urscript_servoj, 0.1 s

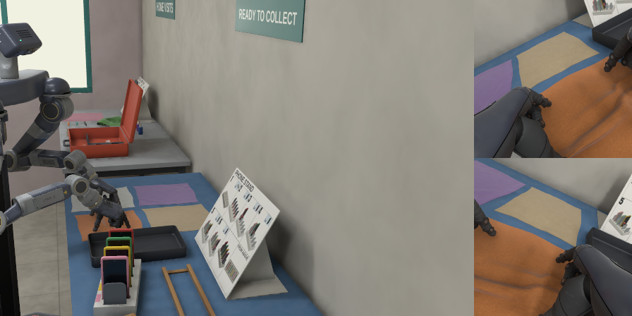R joints 54 34 -101 108 28 -58 34, 393 7 23, -12 25 -96, 88 47 1, 72, tips 15 -12 123, 15 106 123, 7 43 74, -10 40 66, -21 39 60. L joints 4 -36 -20 129 -27 -57 48, 315 138 23, 14 -24 -96, -89 -46 -1, 70, tips 15 12 123, 15 -101 125, 6 -44 74, -10 -40 66, -21 -39 60. Torso joints 582. Base. Camera 1176 -1644 820, -19 94 -28, 98 21 4
servoj([0.9350, 0.5956, -1.7678, 1.8778, 0.4864, -1.0158, 0.5933]) # right
rq_move(63) # right
set_thumb([0.015, -0.012, 0.123]) # right
set_index([0.015, 0.106, 0.123]) # right
set_middle([0.007, 0.043, 0.074]) # right
set_ring([-0.010, 0.040, 0.066]) # right
set_little([-0.021, 0.039, 0.060]) # right
servoj([0.0636, -0.6323, -0.3501, 2.2601, -0.4632, -0.9947, 0.8449]) # left
rq_move(69) # left
set_thumb([0.015, 0.012, 0.123]) # left
set_index([0.015, -0.101, 0.125]) # left
set_middle([0.006, -0.044, 0.074]) # left
set_ring([-0.010, -0.040, 0.066]) # left
set_little([-0.021, -0.039, 0.060]) # left
set_torso([0.582])
set_base([0.000, 0.000, 0.0000])

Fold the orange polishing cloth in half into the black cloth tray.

servoj([0.9373, 0.5937, -1.7713, 1.8715, 0.4854, -1.0090, 0.5905]) # right
rq_move(64) # right
set_index([0.015, 0.106, 0.124]) # right
servoj([0.0640, -0.6315, -0.3481, 2.2529, -0.4624, -0.9882, 0.8464]) # left
rq_move(70) # left
set_index([0.016, -0.106, 0.123]) # left
set_base([0.000, 0.000, 0.0001])
